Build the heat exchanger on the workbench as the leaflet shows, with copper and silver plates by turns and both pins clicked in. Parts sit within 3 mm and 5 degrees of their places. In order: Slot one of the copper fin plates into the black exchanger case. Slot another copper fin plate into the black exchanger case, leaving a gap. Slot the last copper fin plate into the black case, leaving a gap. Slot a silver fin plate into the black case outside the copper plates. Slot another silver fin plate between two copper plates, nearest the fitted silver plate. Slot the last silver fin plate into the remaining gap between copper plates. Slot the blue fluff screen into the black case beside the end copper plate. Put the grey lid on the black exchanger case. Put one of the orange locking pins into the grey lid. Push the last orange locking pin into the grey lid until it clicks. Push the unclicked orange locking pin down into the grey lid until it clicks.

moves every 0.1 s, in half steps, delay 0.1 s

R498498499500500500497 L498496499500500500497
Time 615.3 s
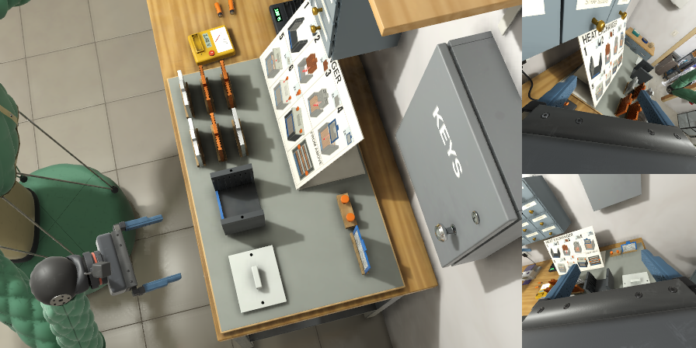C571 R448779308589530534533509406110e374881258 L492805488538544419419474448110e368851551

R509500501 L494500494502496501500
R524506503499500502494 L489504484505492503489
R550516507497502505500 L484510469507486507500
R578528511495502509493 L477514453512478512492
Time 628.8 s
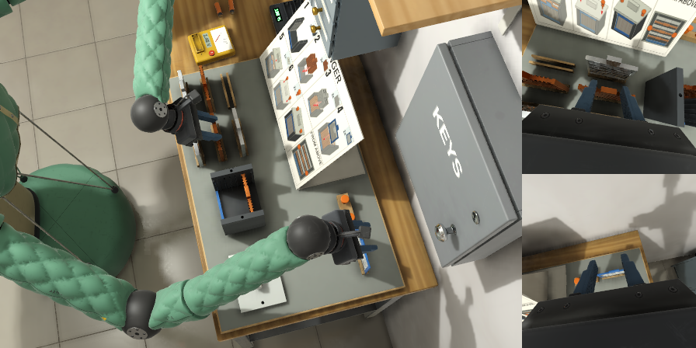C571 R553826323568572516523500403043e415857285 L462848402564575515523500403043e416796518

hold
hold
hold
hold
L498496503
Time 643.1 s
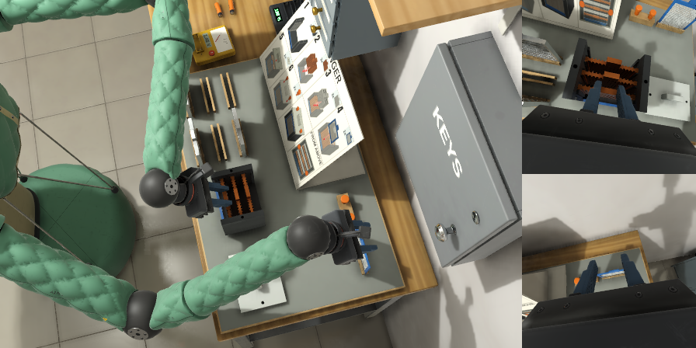C571 R553826323568572516523500403043e416857285 L470846355563577515523500403028e431789472

hold
L499492502
L496482502
L495466504
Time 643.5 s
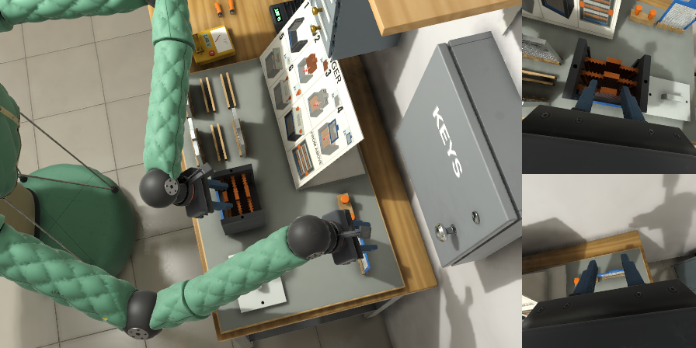C571 R553826323568572516523500403043e416857285 L470846355562577515523500403043e431789472

L494444510
L488434523
L471456550
L457488577e486496569
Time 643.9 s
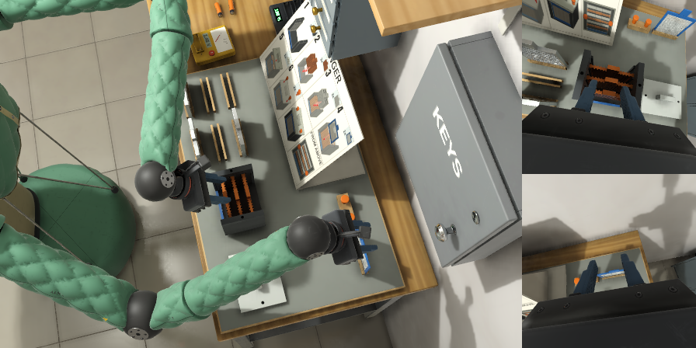C571 R553826323568572516523500403043e416857285 L469836357563577515522500403043e431784475

L452506593e481504580
L451508594
L451506592
L449510591500498500500
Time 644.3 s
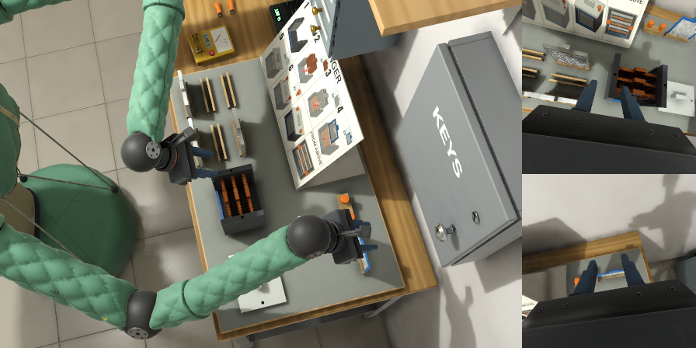C571 R553826323568572516523500403043e415856285 L460835374563577514522500403043e427783492

L454506587e468508582
L456506583e467504581
Re506496509 L465502565
L475502544
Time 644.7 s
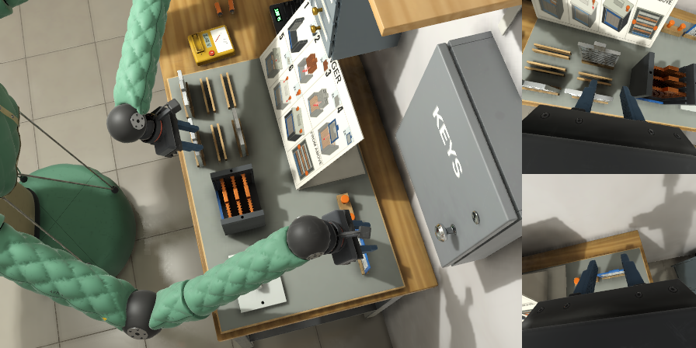C571 R553826323568572516523500403043e415857285 L450838393563576514523500403043e420784510

L487504520
L496496507
hold
hold
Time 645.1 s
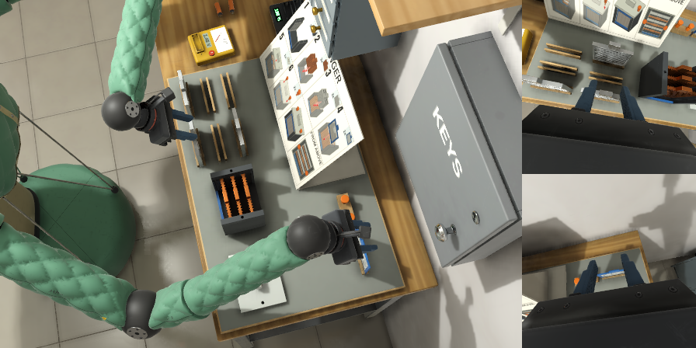C571 R553826323568572516523500403043e415857285 L447838398563576515523500403043e418785515

L498514503
L498532503e503522499
L499540502e500524500
L499532502
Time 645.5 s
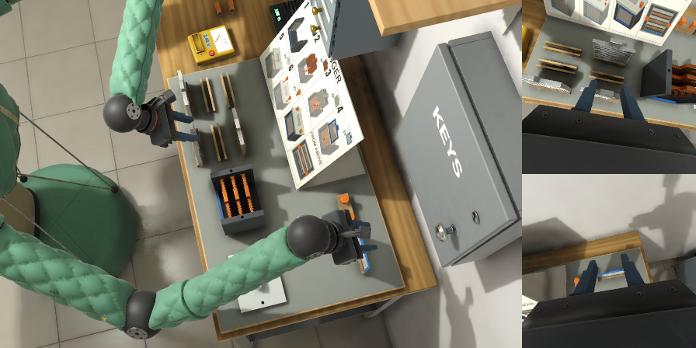C571 R553826323568572516523500403043e415857285 L447842399563577515523500403043e418786515

L497520501
hold
hold
L496496502
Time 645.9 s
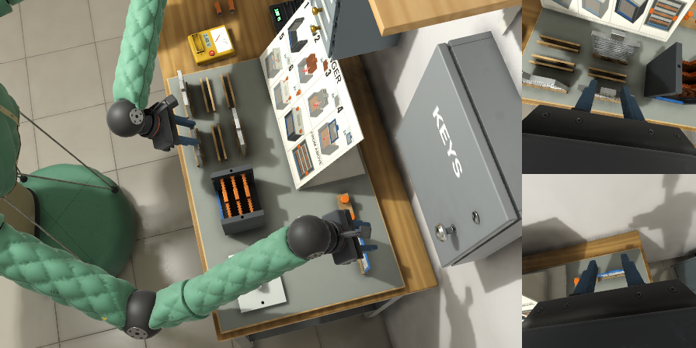C571 R553826323568572516523500403043e415857285 L448847398563577515523500403043e418789515

hold
hold
L499498502500500500478
hold
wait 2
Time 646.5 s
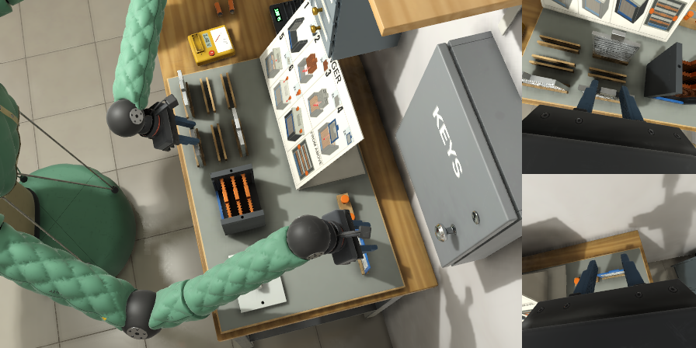C571 R553826323568572516523500403043e415857285 L448847399563577515523500403028e418789515

hold
L496496502500500500492
L497488501
L497474501
L498450499
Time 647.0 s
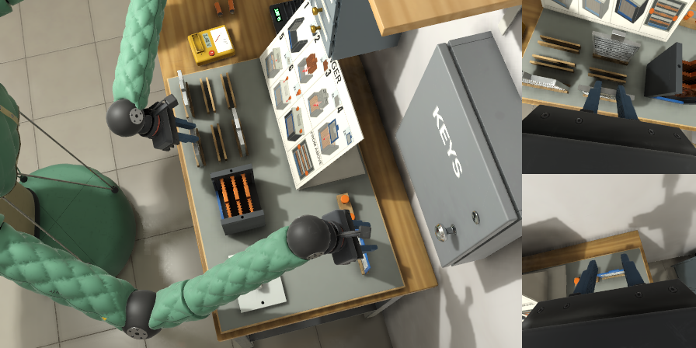C571 R553826323568572516523500403043e415857285 L448846399563577515523500403027e418789515

L503424495e500460496
L508406491
L510400487
L520402479501500498500
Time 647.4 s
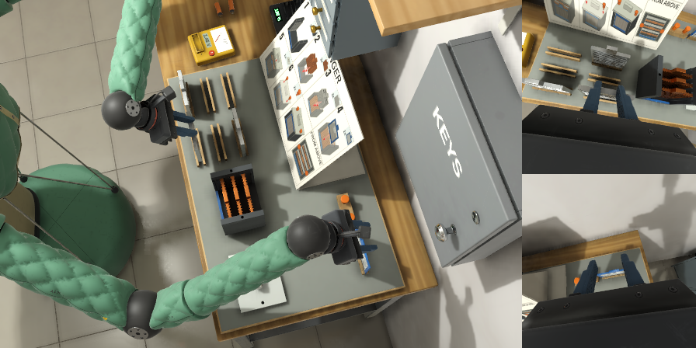C571 R553826323568572516523500403043e416858285 L449832397562577515523500403027e418780514

L533412466503500499500e514456462
L547436451e520464449
L558460440503500499500
L563484433503500499500
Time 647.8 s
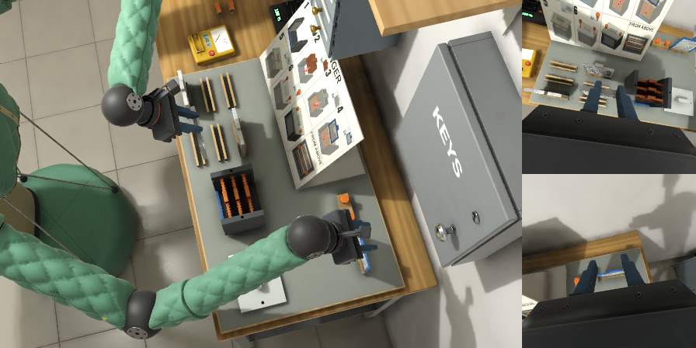C571 R553826323568572516523500403043e415857285 L456814390562577516523502403027e421770506

L567492429503500499500
L566496430503500499500
L566498430503502499500
L565502432503502499500
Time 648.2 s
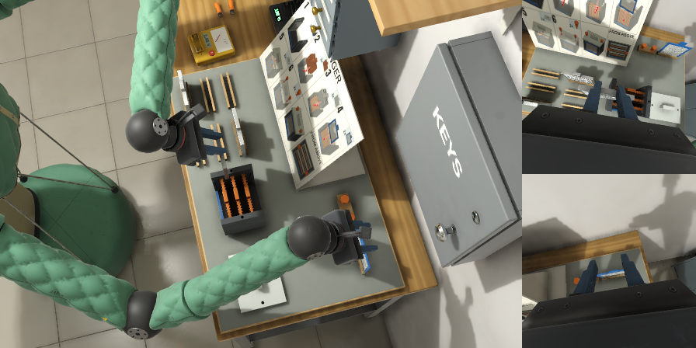C571 R553826323568572516523500403043e416857285 L471813375562577519524505403027e426768490

L565510432503500499500
L552514445503500499500
L536516464
L519512481
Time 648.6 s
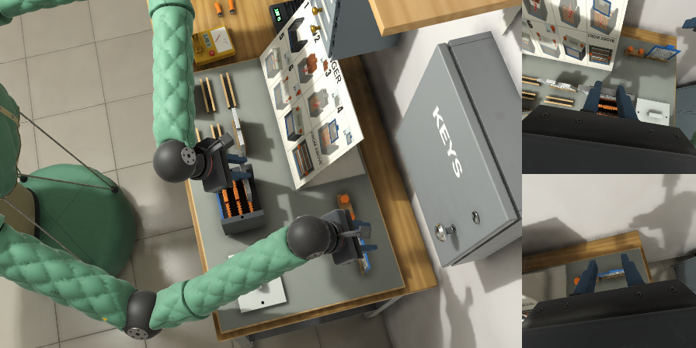C571 R553826323568572516523500403043e416857285 L484815360561577521523507403027e430770474

hold
hold
hold
hold
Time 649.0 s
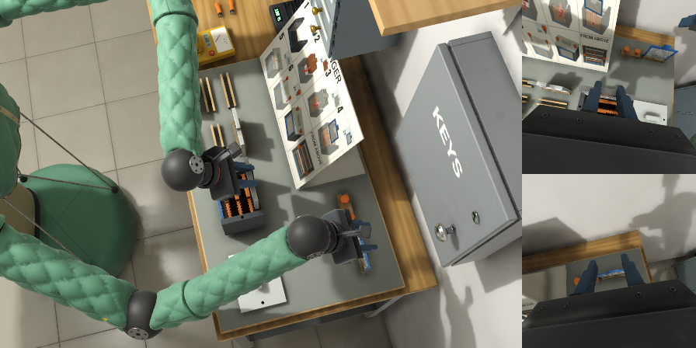C571 R553826323568572516523500403043e416857285 L487817358561576520523507403027e430771471

L499504502
L499512502
L500514500e502512492
L499514497498500499500
